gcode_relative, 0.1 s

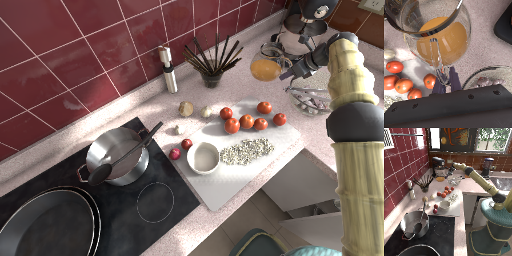R 602 -495 1063, 50 0 -86, -1 -100 0, 11. Camera 392 148 1602, 43 -29 -85, -64 -77 -6

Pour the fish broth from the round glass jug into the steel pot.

G91 G1 X0.0 Y0.0 Z0.0 A0.0 B0.0 C0.0 S0.5
